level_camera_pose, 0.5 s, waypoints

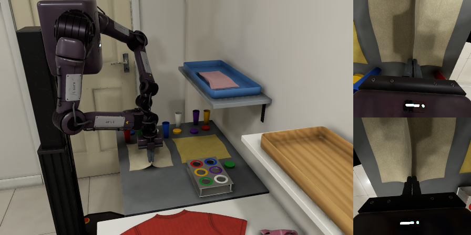R -124 757 1174, 0 100 0, 98 0 20, 2. L -166 757 1376, 0 100 0, -98 0 -21, 3. Base. Camera 797, 0 42 91, 100 1 0
R469689543500600500598500520002 L458689594500600500402500479003 B500500500

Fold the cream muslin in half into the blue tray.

R470665540500600500598500521002 L459665591500600501402500479006
